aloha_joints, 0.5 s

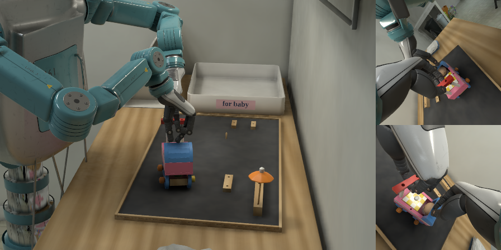R joints 68 5 -75 97 40 -89 54, 431 76 154, -16 -9 -98, 87 46 -18, 0, tips 15 37 125, 16 56 126, 6 44 74. L joints 64 63 -73 132 64 -53 2, 391 160 170, 11 4 -99, -43 90 -1, 9, tips 14 -33 124, 24 -56 125, 6 -57 125. Torso joints 330. Base. Camera 1045 -1313 791, -36 86 -37, 92 39 1
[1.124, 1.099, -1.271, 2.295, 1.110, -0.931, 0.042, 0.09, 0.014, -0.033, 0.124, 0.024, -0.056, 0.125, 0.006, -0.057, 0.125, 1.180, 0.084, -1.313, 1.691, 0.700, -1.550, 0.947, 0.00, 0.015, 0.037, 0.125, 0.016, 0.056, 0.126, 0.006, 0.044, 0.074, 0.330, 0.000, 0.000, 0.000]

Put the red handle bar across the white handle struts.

[1.127, 1.089, -1.265, 2.229, 1.224, -0.922, 0.013, 0.00, 0.017, -0.051, 0.118, 0.022, -0.047, 0.121, 0.006, -0.049, 0.121, 1.178, 0.084, -1.315, 1.687, 0.701, -1.547, 0.943, 0.00, 0.015, 0.038, 0.125, 0.015, 0.060, 0.127, 0.006, 0.044, 0.075, 0.329, 0.000, 0.000, 0.000]
